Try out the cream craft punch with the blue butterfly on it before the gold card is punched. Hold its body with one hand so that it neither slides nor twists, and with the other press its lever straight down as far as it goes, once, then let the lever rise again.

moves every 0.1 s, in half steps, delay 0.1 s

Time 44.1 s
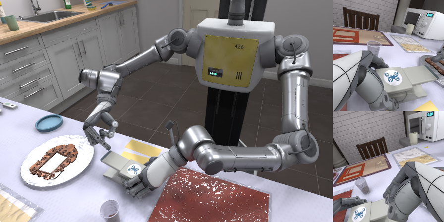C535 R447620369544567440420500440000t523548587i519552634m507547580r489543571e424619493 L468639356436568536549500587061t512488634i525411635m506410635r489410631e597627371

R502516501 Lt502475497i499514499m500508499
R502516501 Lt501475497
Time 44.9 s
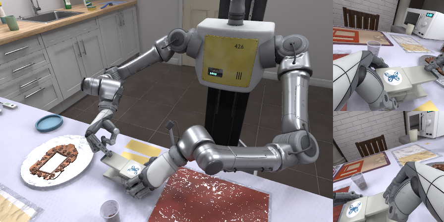C535 R447628369544567440420500440000t522548587i519551634m507547580r489543571e426622495 L468639356436568536549500587061t512488634i525411635m506411635r489410631e597627371

R503520502i500501501 Lt501475496
R504522500 Lt501475496
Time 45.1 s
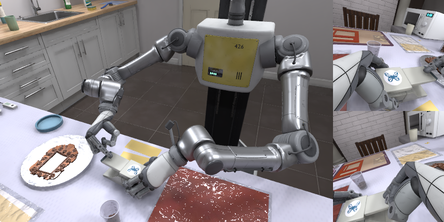C535 R447630369544567440420500440000t522548587i519551634m507547580r489543571e426623496 L468639356436568536549500587061t512488634i525411635m506411635r489410631e597627371

R504522500i500501500 Lt501475496
R504522500i500501500 Lt501475496
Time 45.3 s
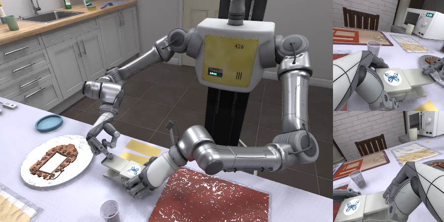C535 R447631369544567440420500440000t522548587i519550634m507547580r489543571e427624496 L468639356436568536549500587061t512488634i525411635m506411635r489410631e597627371

R504522500i499502501 Lt501475496
R504520500i499501500 Lt501475496
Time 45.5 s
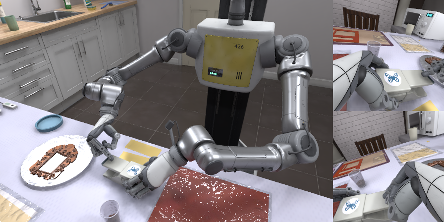C535 R447633369544566440420499440000t522547587i519549634m507547580r489543571e427624497 L468639356436568536549500587061t512488634i525411635m506411635r489410631e597627371

Ri499503501 Lt501475496
L502498501500502500500t501475496
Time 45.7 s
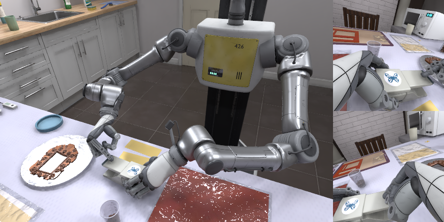C535 R446632369544566439420499440000t522547587i519550634m507547580r489543571e427624497 L468639356436568536549500587061t512488634i525411635m506410635r489410632e597627371

Ri499501500 Lt501475496
Ri499503501 L502498501500500500500t501476496
